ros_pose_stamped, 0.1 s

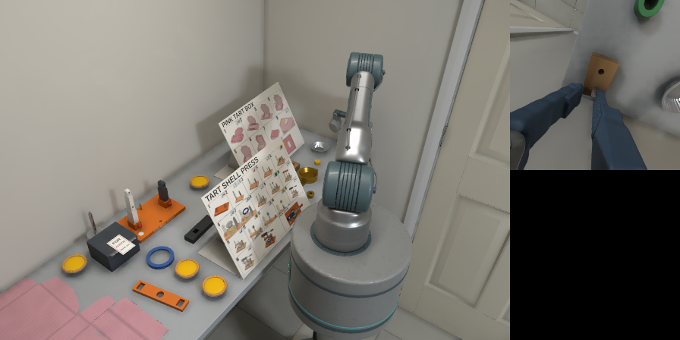R 55 -716 40, -4 -27 -96, 99 -17 0, 21. Base. Camera -8 939 1119, 24 -76 -60, -96 -30 0
pose: {position: {x: 0.0550, y: -0.7161, z: 0.0396}, orientation: {x: 0.758, y: 0.638, z: -0.103, w: 0.089}}
gripper: {position: 0.0211}
base: {forward: 0.0000, left: 0.0000, turn_left: 0.000}

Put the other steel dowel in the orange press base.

pose: {position: {x: 0.0550, y: -0.7157, z: 0.0392}, orientation: {x: 0.758, y: 0.638, z: -0.103, w: 0.089}}
gripper: {position: 0.0060}
